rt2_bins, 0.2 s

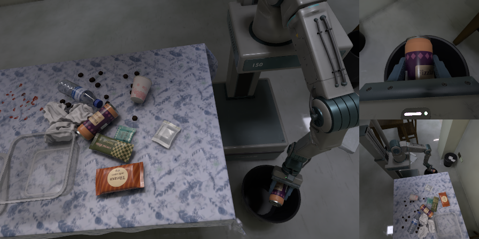R 515 52 369, 58 -28 -77, -44 -90 0, 54. Camera 678 -284 1397, -49 -8 -87, 2 99 -11

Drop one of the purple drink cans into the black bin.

0 130 130 103 128 128 128 134
